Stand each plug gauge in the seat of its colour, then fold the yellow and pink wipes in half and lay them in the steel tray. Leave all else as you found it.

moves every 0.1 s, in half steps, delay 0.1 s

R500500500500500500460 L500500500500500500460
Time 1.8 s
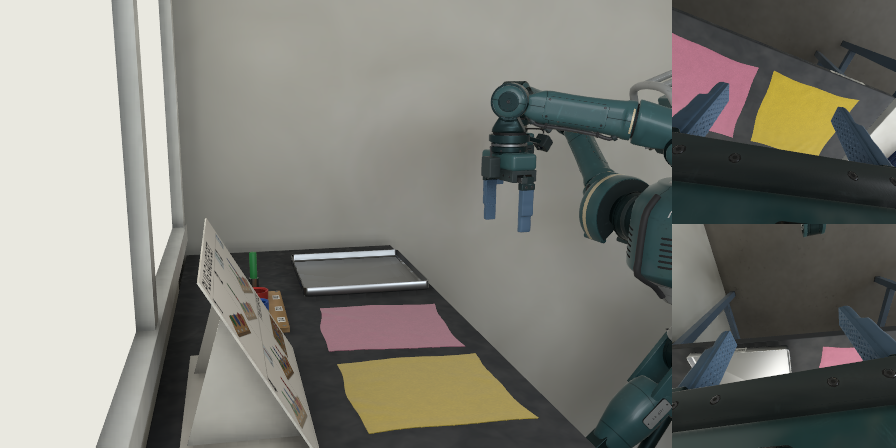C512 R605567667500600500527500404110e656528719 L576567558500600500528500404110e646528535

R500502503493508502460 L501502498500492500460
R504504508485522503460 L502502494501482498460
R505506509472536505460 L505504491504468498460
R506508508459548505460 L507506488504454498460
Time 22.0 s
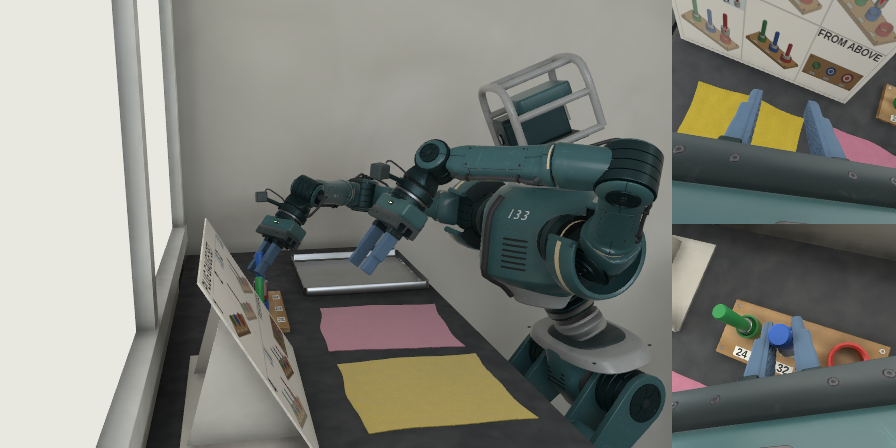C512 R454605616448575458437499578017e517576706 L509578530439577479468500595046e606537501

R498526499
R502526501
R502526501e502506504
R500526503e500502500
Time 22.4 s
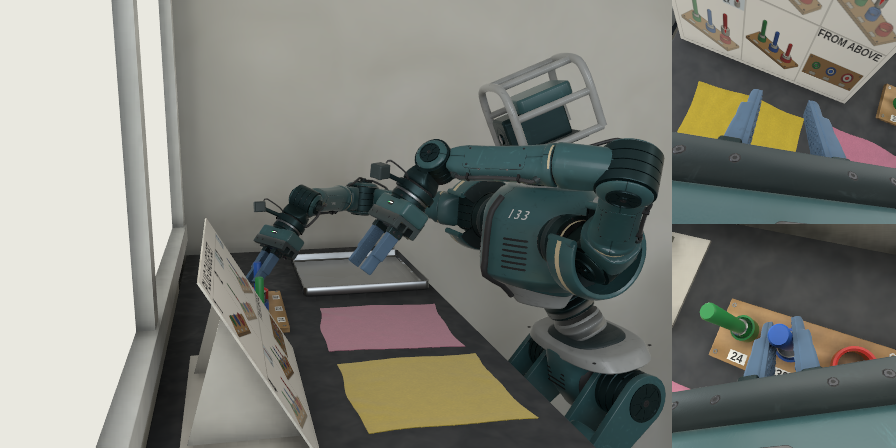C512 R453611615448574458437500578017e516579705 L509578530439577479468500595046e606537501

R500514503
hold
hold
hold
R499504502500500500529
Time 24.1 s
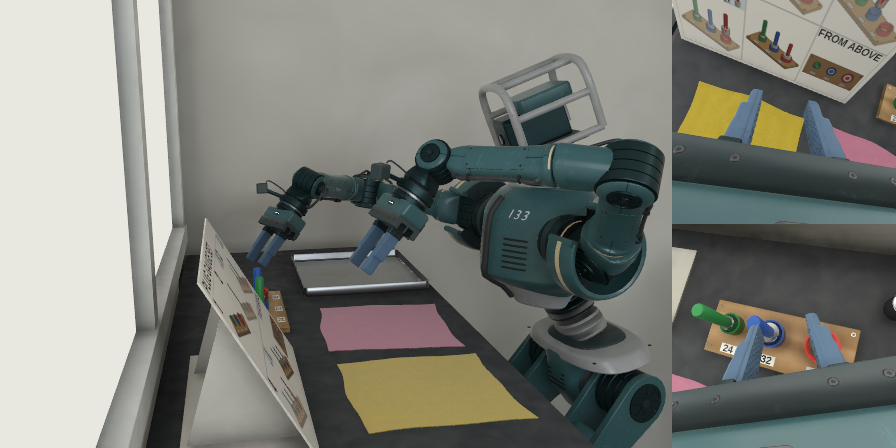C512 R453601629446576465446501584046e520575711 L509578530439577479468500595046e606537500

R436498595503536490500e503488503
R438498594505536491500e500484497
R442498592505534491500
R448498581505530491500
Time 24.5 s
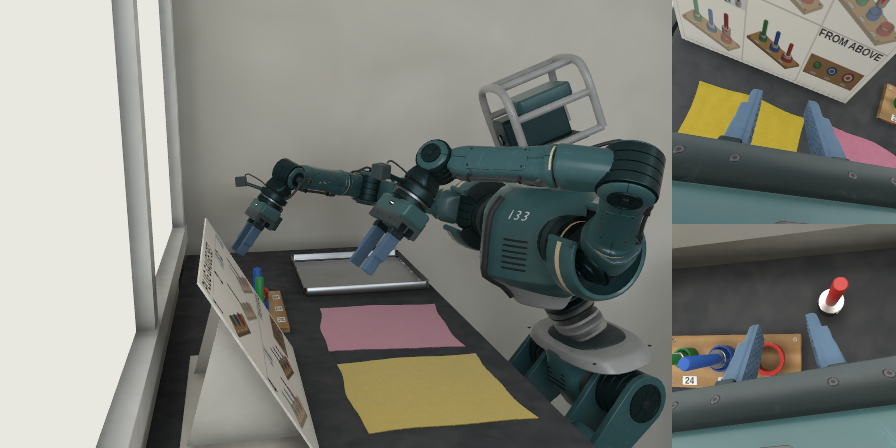C512 R439601649445581482470501595046e521573712 L509578529439577479468500595046e607537500

R459500562504524493500
R475500536503514497500 L500500497
R490500515
R499498504500502500500
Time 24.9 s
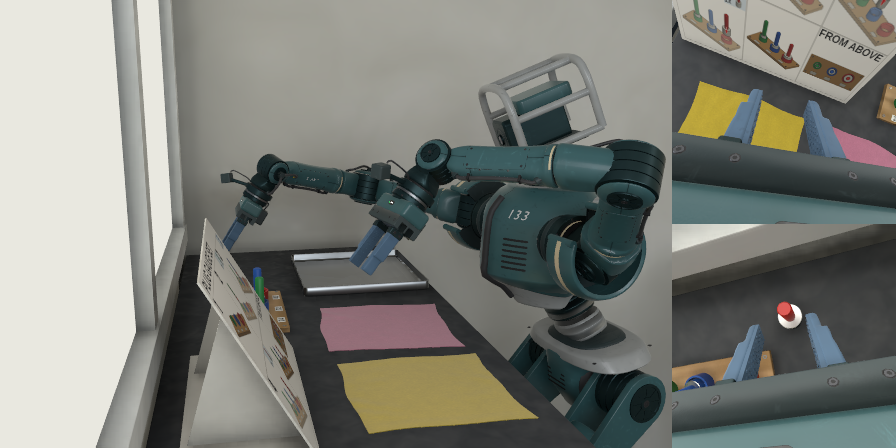C512 R432600661446584491485500599046e519572710 L509578529439577479468500595046e607537500

hold
R501500498
R494514498
R484536497502500501500
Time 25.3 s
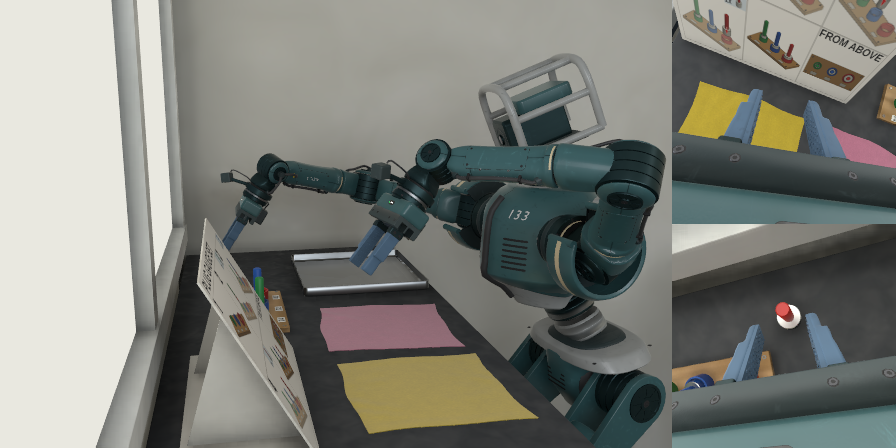C512 R432600661446584491485501599046e520572710 L509578529439577479468500595046e607537500

R475552495
R470558496
R470554496
R473544495
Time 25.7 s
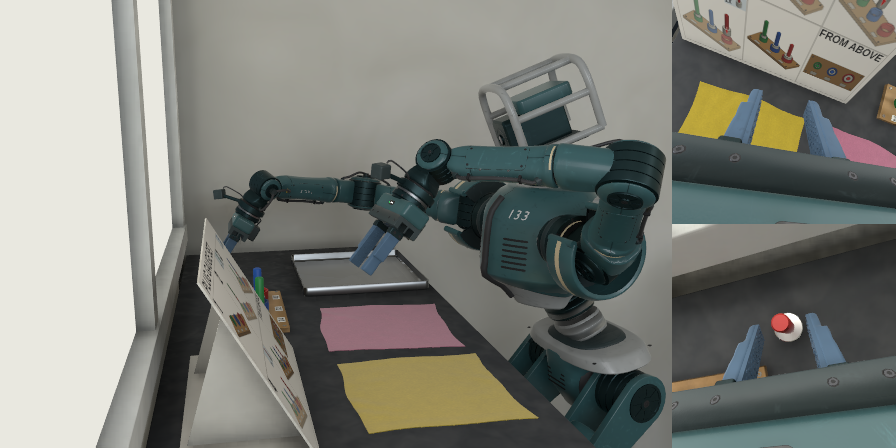C512 R426612660446584492485500599046e518576707 L509578529439577479468500595046e607537500

R481528497
hold
hold
R500500500500500500460
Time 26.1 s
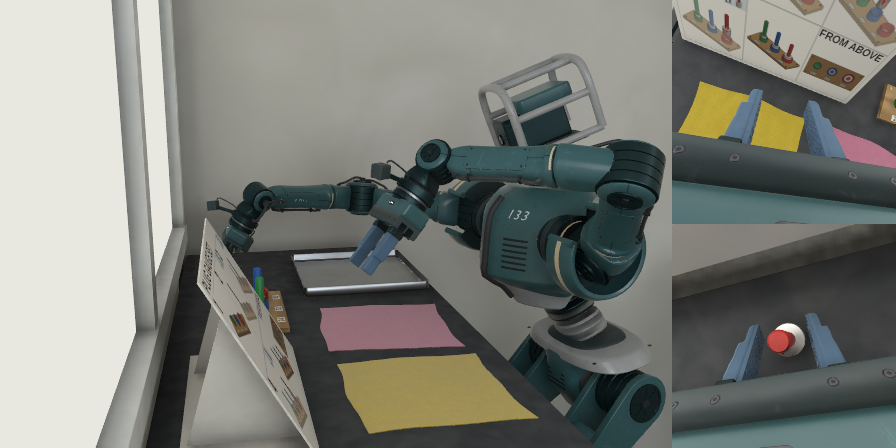C512 R423617660446584492485500599046e516578704 L509578529439577479468500595046e607537500

R500500500500500500460
R501500498500500500460
R500500500500500500463
hold
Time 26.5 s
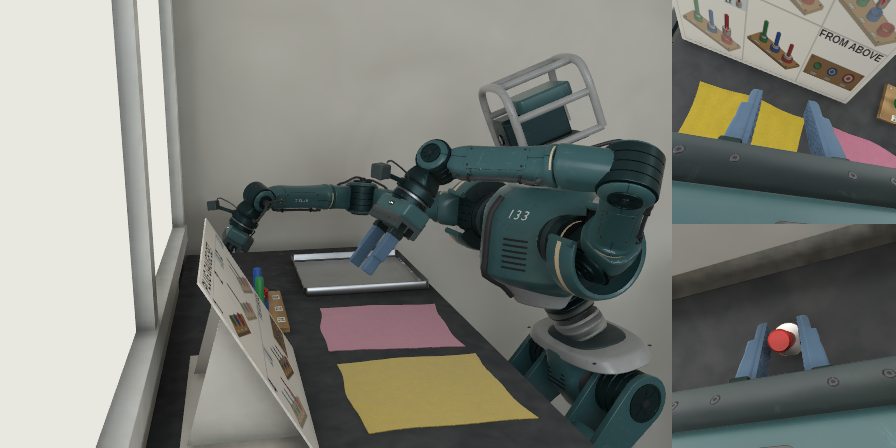C512 R423617660446584492485500599024e516578705 L509578529439577479468500595046e607537500

hold
hold
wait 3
R504472498
R514446493
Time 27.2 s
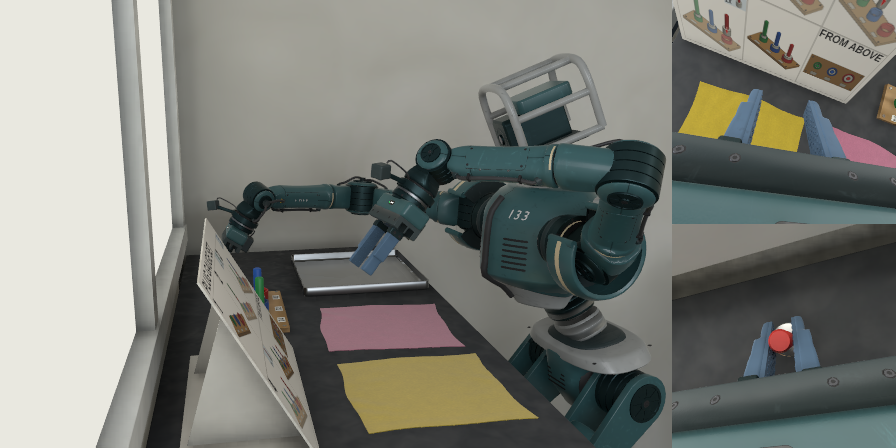C512 R423617660446584492485500599017e516578704 L509578529439577479468500595046e607537500

R538430477499494502500
R563436464500490500500
R583462457500488500500
R593488450500486500500
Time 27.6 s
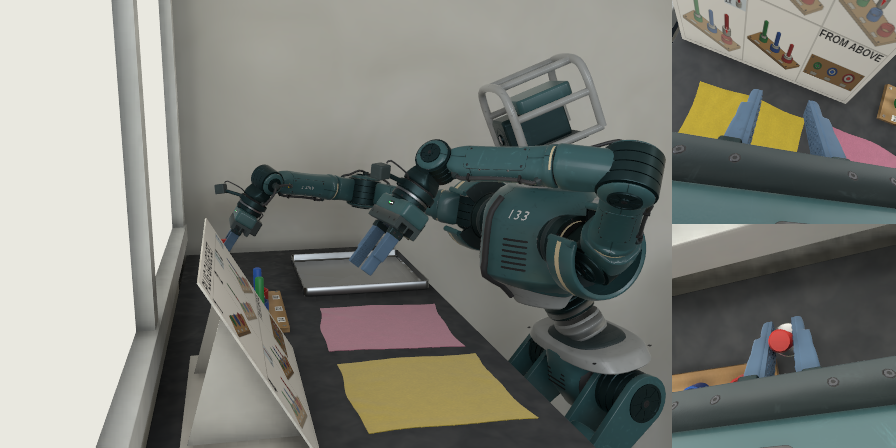C512 R431605655446584490482500598017e518574707 L509578529439577479468500595046e607537500

R597502448500486500500e518494528
R593502450500486500500
R576500459498488499500
R553502471500492497500
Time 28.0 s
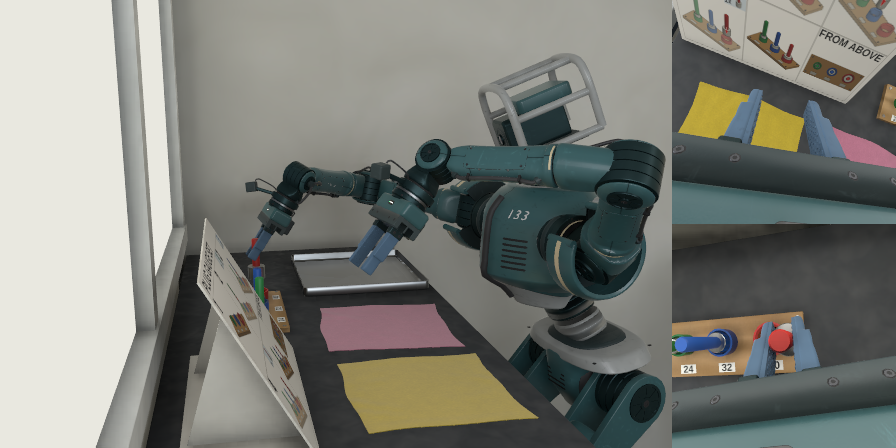C512 R451604644447584485472499596017e522573714 L509578529439577479468500595046e607537500

R528502485
R511498493500498500500
hold
R500498500
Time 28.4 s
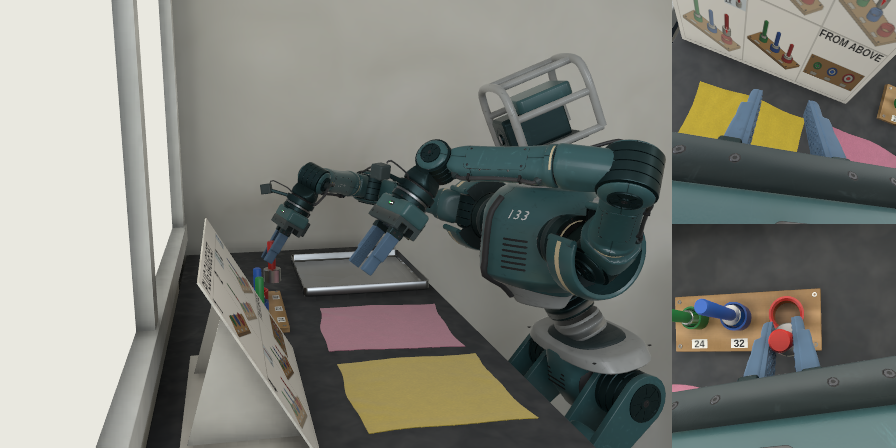C512 R458604640449584483468500595017e522573715 L509578529439577479468500595046e607537500

R496498499
R481500495
R466502487
R462508486
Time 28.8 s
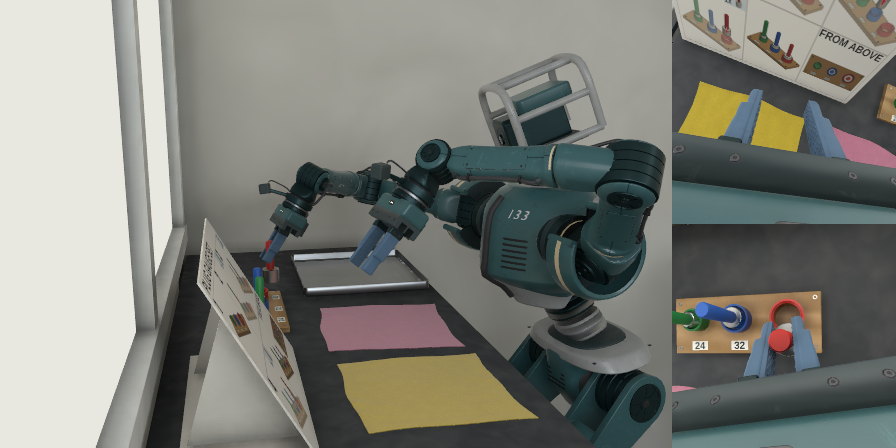C512 R457604640449584483468500595017e522573713 L509578529439577479468500595046e607537500

R468512489
R481518495
R494522498
R500524500
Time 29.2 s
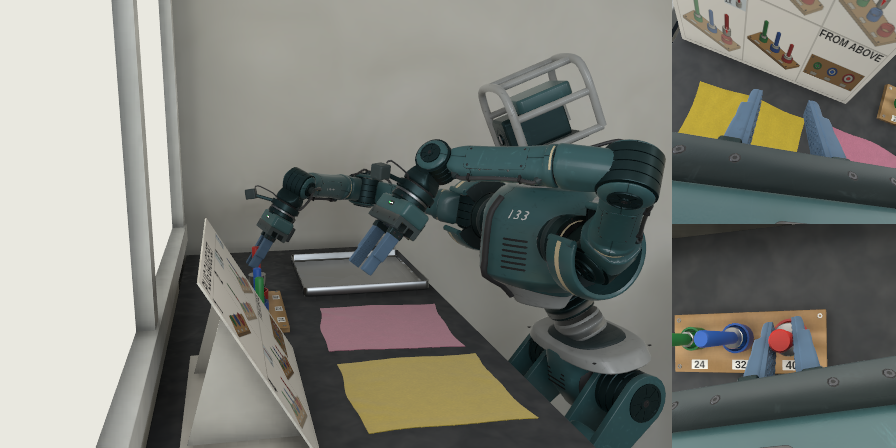C512 R450607638449584483468500595017e519574709 L509578529439577479468500595046e607537500

R500522500
R502522501
R502520501
hold
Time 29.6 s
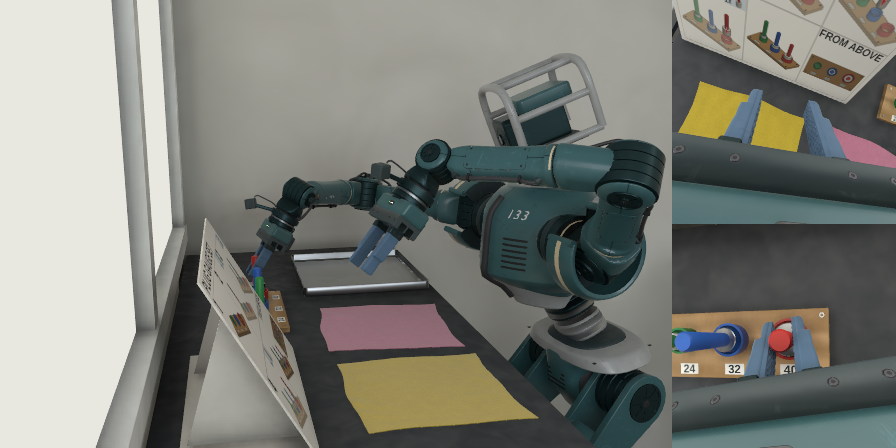C512 R450613637449584483468500595017e519576710 L509578529439577479468500595046e607537500

hold
R500504500
hold
R500506500498500499528
hold
R500504500
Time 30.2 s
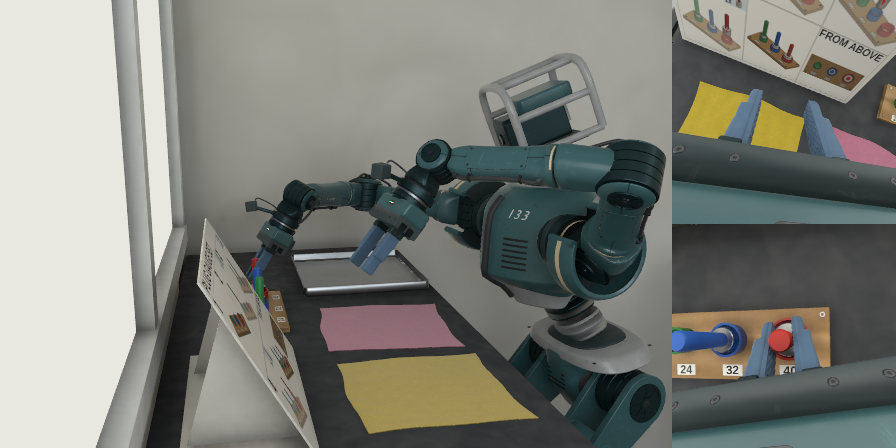C512 R450614637448584482468500595021e519577710 L509578529439577479468500595046e607537500

hold
hold
hold
R502496501 L501500498500500500494
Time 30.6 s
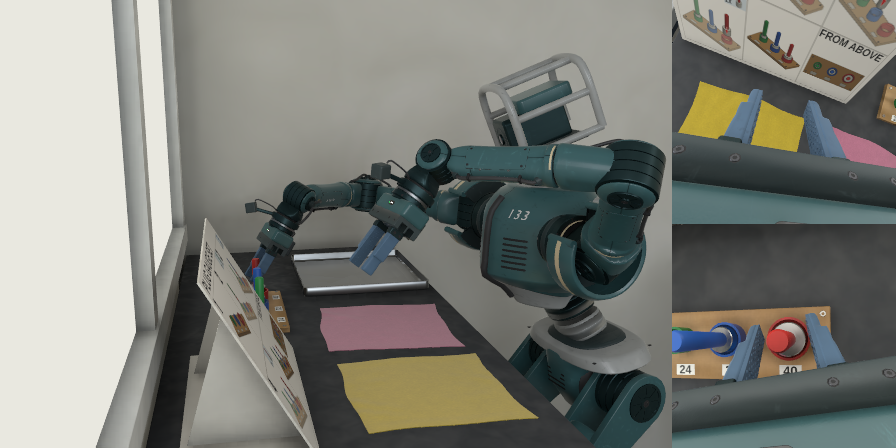C512 R450615637449584482468500595045e519577710 L509578529439577479468500595046e607537500

R510476503 L507504495498508496500
R522452502502500501494 L513510487496520492500
R536440491503494500500e506472505 L519516480493530489500
R550442474504486498500e501470496 L523520475490536487500
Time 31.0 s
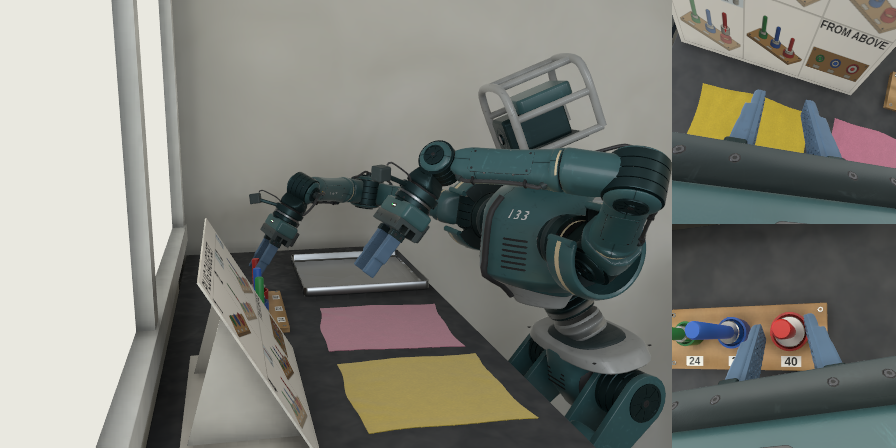C512 R453608638448584482467500594039e520575711 L511580527440579484478503597040e608539498

R561464449509476495500e491476480 L525520474490538484500
R568488424514466493500e481480461 L525520474492540485500
R570500415515464492500 L525520474492540485500
R572502414513464490500 L527520473490540484500
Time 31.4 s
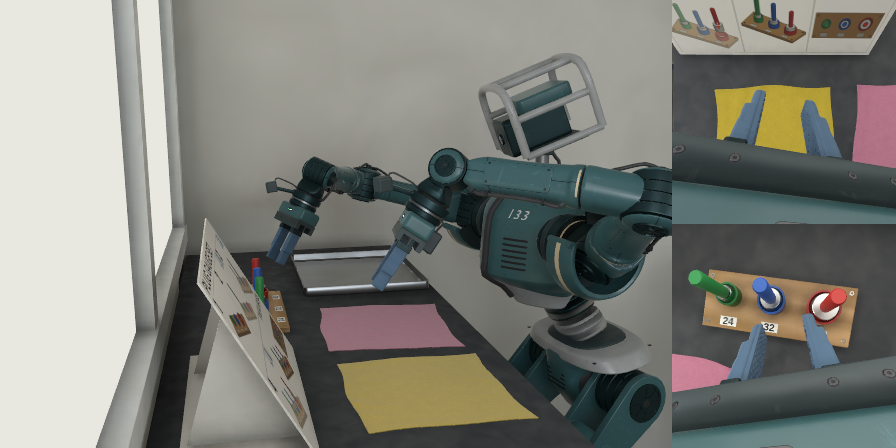C512 R467601625456587479449494586039e518570707 L517584521446584495508511599040e614546493

R570500415512464492500 L527520473490540484500
R570500415514462493500 L526520472492538485500
R573502415514462493500 L527520471492538485500
R572502417512464492500 L527520471490540484500
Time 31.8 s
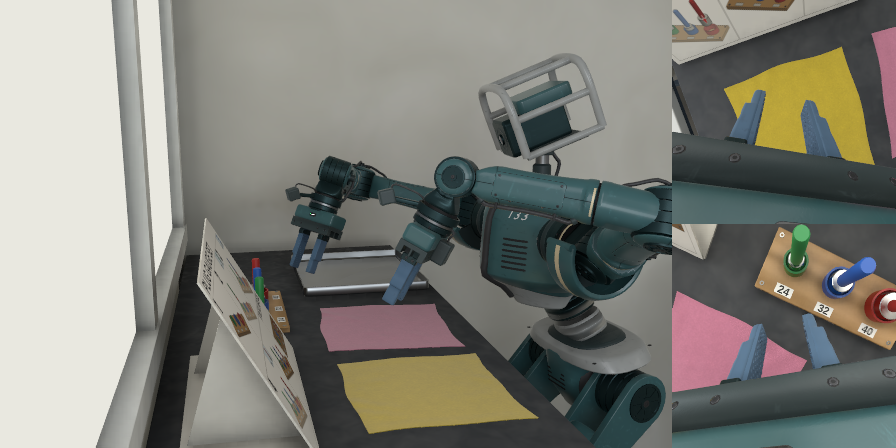C512 R482601606467592478426490567039e513567693 L522588515456590504538515591040e617552490

R571500418513464490500 L527518473490540484500e503506497
R569500417513464490500 L527520473490540484500e504504498
R572500417512464492500 L528518469492540485500
R571500418512464492500 L528520469492538485500
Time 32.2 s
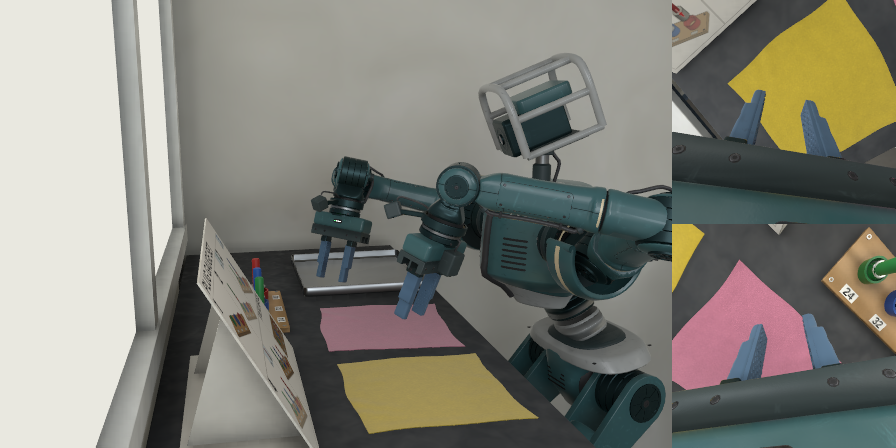C512 R498602588480596480410490543039e510564675 L529593509470595508566515574040e618554489

R571500418512464492500 L527518471490538484500
R571500418514464493500 L527520471490540484500
R571500418514464493500 L528520469490540484500
R571500418512464492500 L528518469490540484500
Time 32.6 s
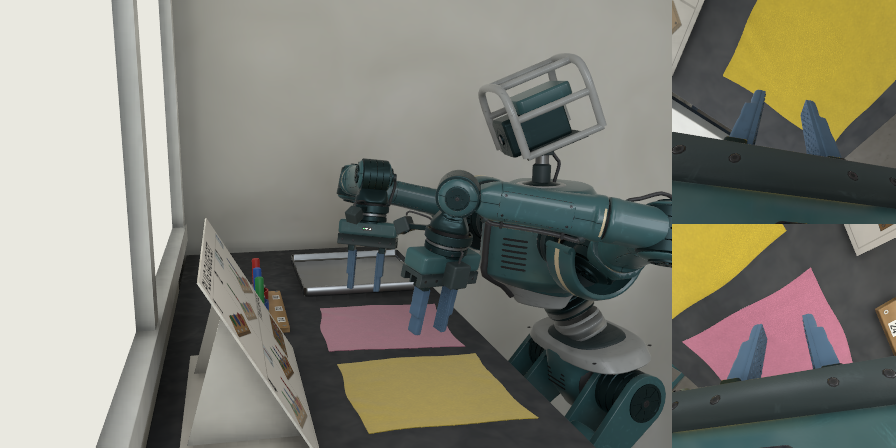C512 R514601570490599486402492516039e512562654 L535597502483598509586510550040e618556488

R569500420512464492500 L528518469492538485500
R565500424511466493500 L524516471492536485500
R553500440509472495500 L520514475493528489500e499494502
R536500457507480495500 L513510485495520493500e502494501
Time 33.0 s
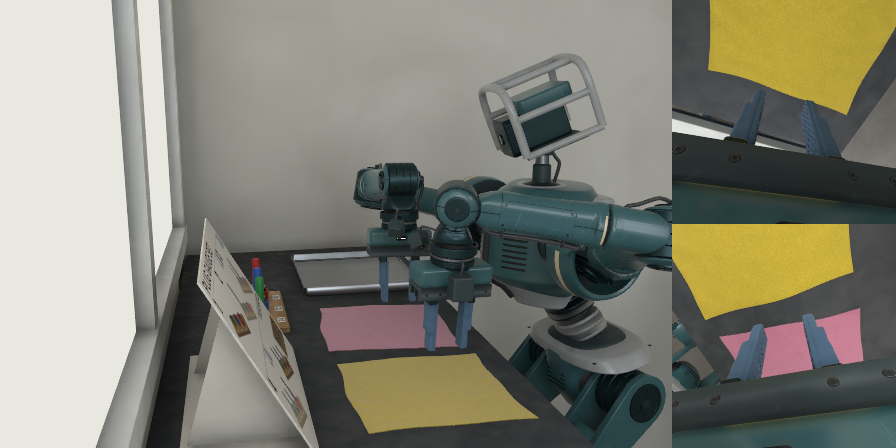C512 R529601553499600494401498489039e521561632 L540601496496600505597502524040e617558488

R518500478 L508504494497510495500
R505500494
L500498500500500500500
hold
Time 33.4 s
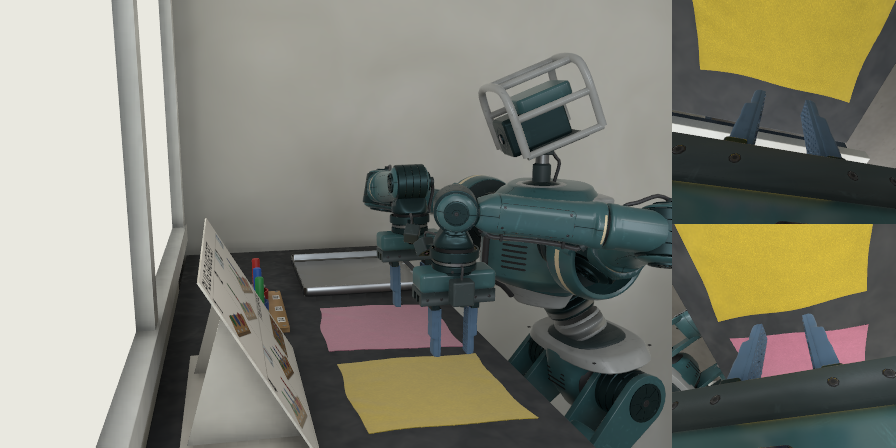C512 R532601549501600497401500483039e526561624 L542602494500600504598499518040e617557488

R500504500 L498504499
R499522502500498500500 L498522499
R497546503 L500546500
R495570503500498500500 L500570500500498500500
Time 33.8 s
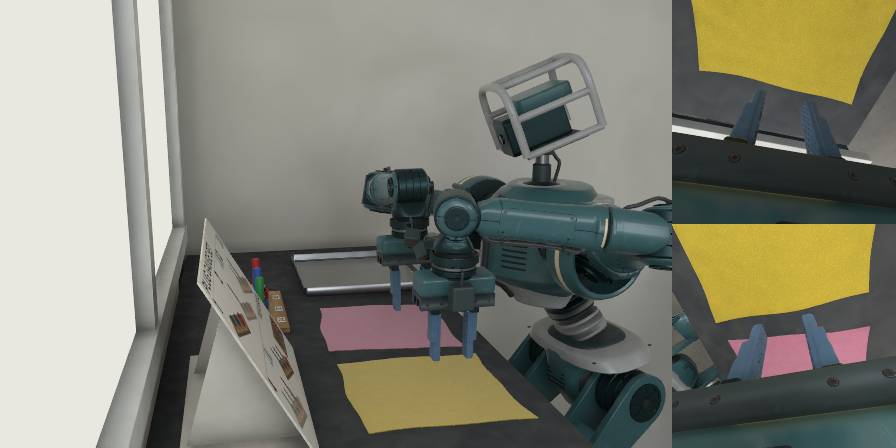C512 R532605549500600496402500482039e525562625 L542605494499600504598500518040e617558488

R495584503500496500500 L500582500e503536490
R497580503 L501578498499498502500e502534491
R499566502 L501564498e502526494
R499548502 L500546500
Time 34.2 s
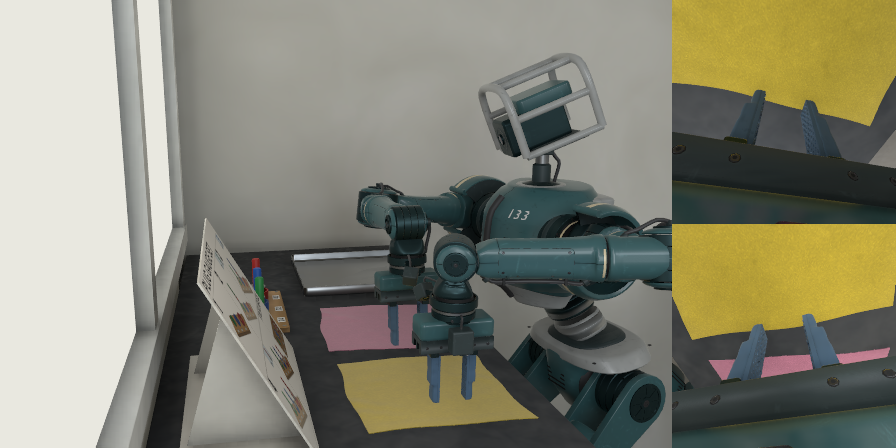C512 R531622550500600497402500480039e522571626 L542621494499600503598500519040e618564486

R499534502 L500532500
R500524500 L500524500
R500518500 L500520500
R500510500
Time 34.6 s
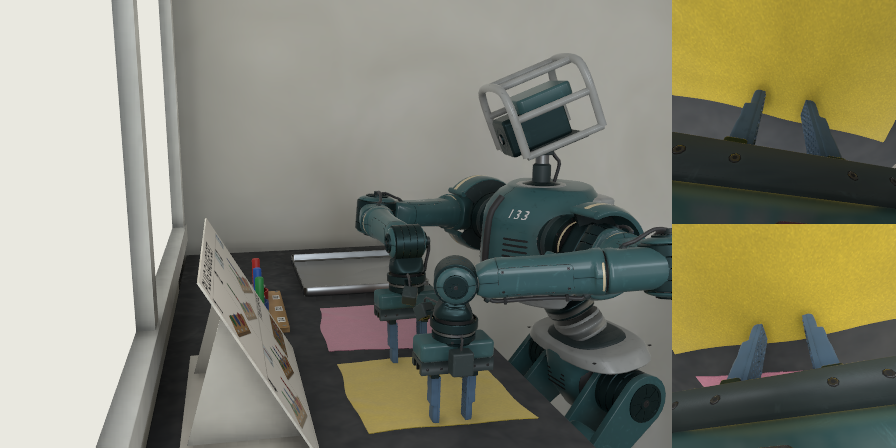C512 R531629550500600496402499480039e521575626 L542628494499600503598501519040e617567485

R500508500 L500512500
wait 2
L500508500
R500506500501500498490 L500506500503500500490
R500506500500500500490 L500506500502500501490
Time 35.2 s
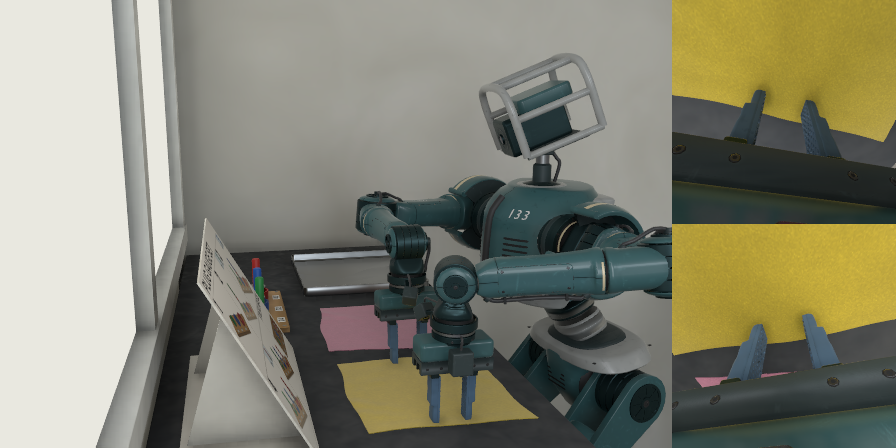C512 R531629550500600496402499480039e521575626 L542628494499600503598500519040e617567486

R503506500500500500490 L500506500502500501490
R503506500501500498490 L498506499500500500490
R500506500501500498490 L498506499500500500490
R500506500500500500490 L498506499500500500490
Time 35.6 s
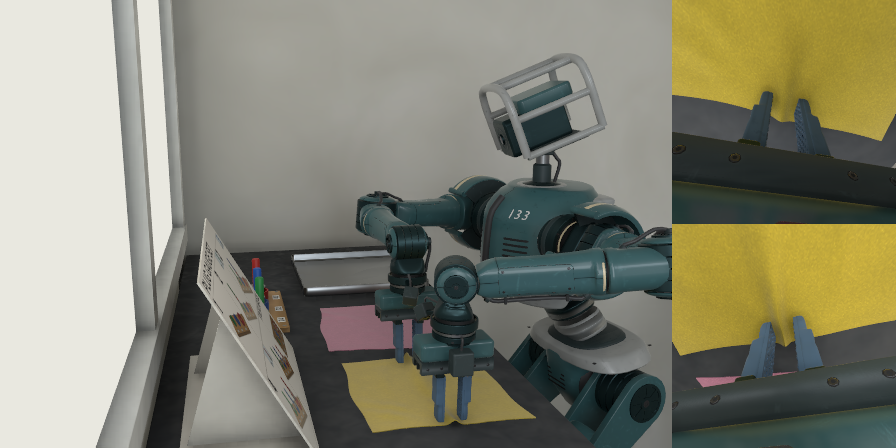C512 R531629550500600496402499481017e521575626 L542628494499600503598501519021e617567485

R500506500500500500492 L500506500500500500490
R500506500501500498494 L500506500500500500492
L500506500501500498494
R497506500 L501506498
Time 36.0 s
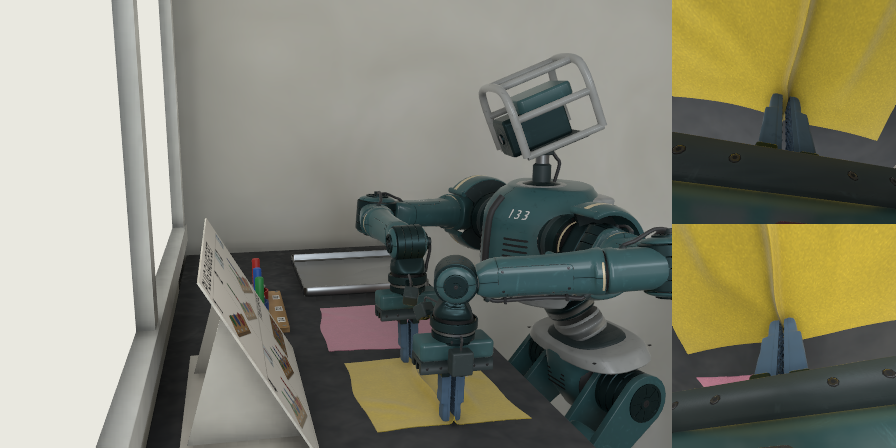C512 R531629550500600496402500481003e521575626 L542628494498600503598501519003e617567485

hold
R497506500500500500500
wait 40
R498484499 L500484500
R498460499 L502460501
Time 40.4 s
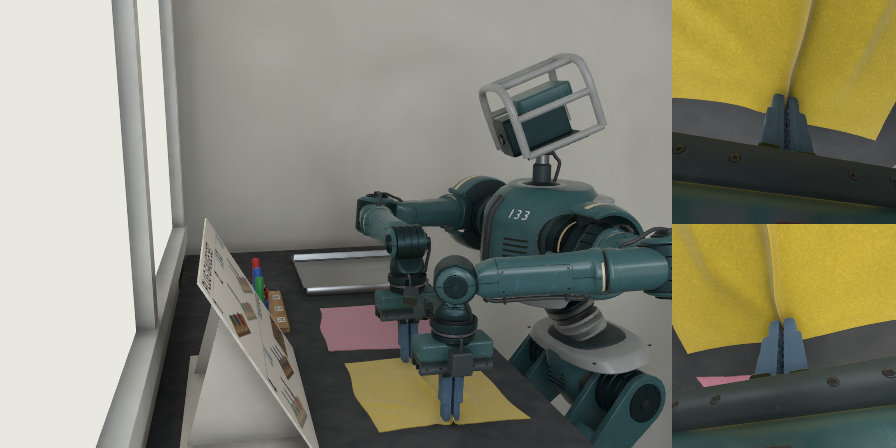C512 R531629550500600496402500480003e521575626 L542628494499600503598501519003e617567485

R500432497 L502432501
R500414500 L500414500e501472506
R500408500 L500406500e498464509
R500408500 L499406502500500500500
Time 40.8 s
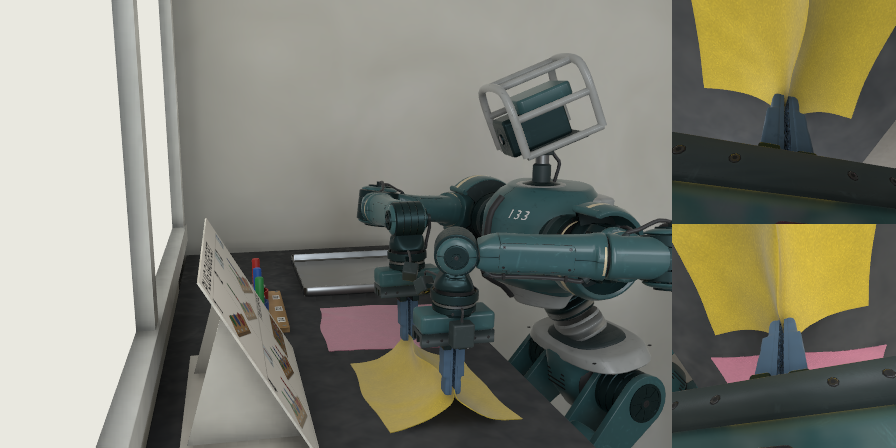C512 R531615549500600496402500481003e523568626 L542615494499600503598500519003e618564486

R500410500500498500500 L500410500
R502418501 L500418500
R500436500 L500436500
R500458500e515468497 L500458500
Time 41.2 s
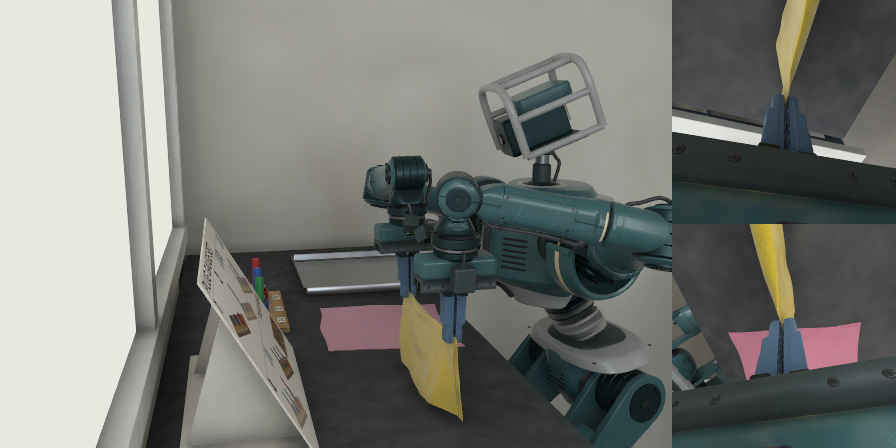C512 R531596550500600496402500480003e526558625 L542595494499600504598501519003e616557488

R500480500e510478500 L500478500
R500494500 L500494500
hold
hold
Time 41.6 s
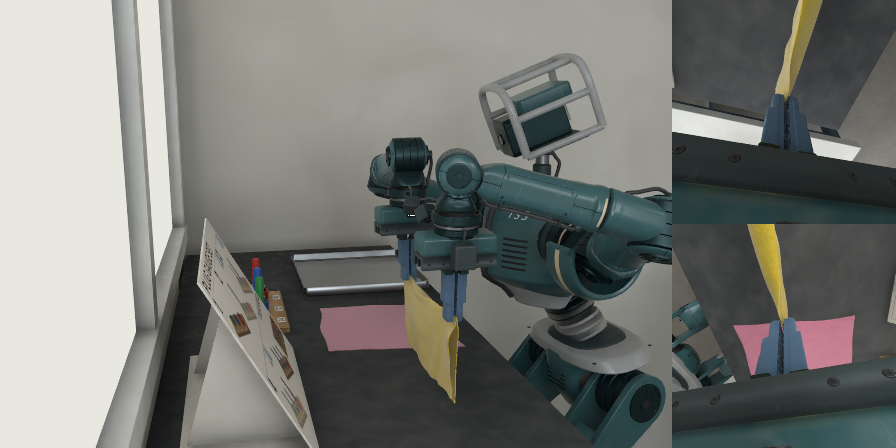C512 R531590550500600496402500480003e529554624 L542589494499600503598500519003e615555489

hold
hold
hold
hold
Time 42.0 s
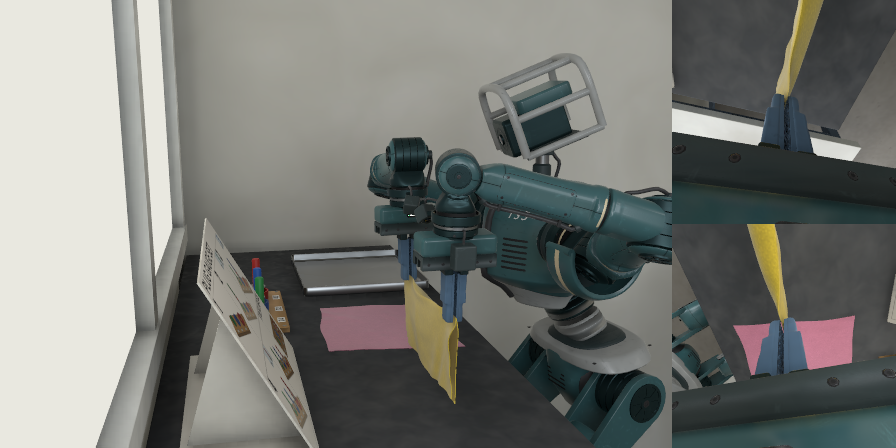C512 R531590550500600496402500480003e529554624 L542589494499600503598500519003e615555489

hold
B499500499
B496498490
B492496474
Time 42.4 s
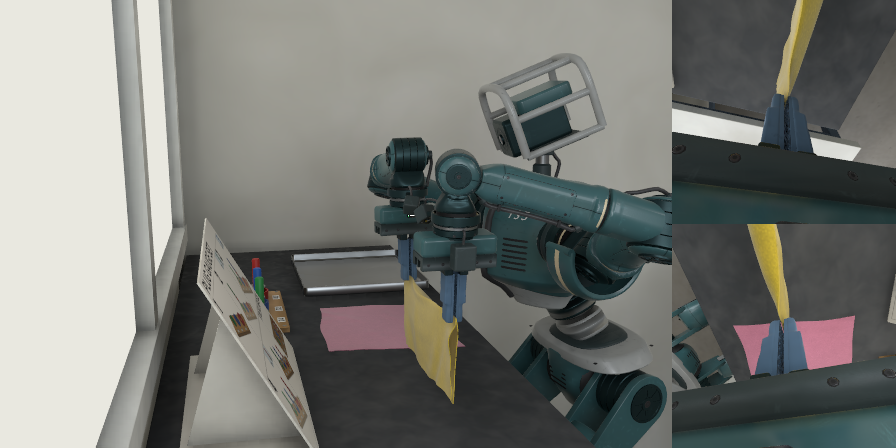C512 R531590550500600496402500480003e529554625 L542589494499600503598500519003e615555489

B487493457
B483491445
L502500501 B480489437
B479489435
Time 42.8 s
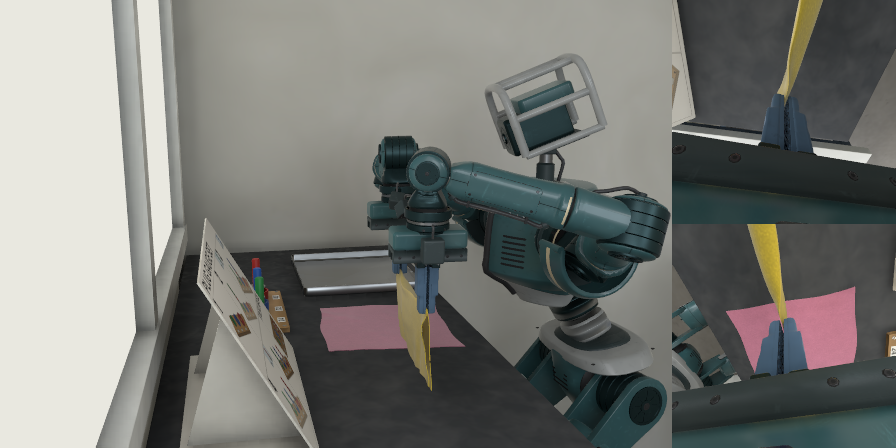C512 R528590564500600496400500492003e534554639 L532589508499600504600500507003e604555494

B480490437
B482492445
B487493458
B492496474
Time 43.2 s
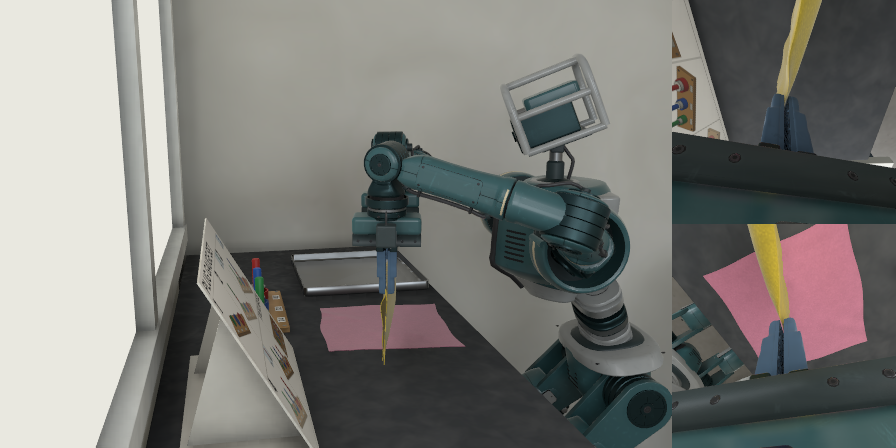C512 R526590589499600496401500511003e546554661 L520589533500600503599500488003e587555506

B497498489
hold
hold
hold
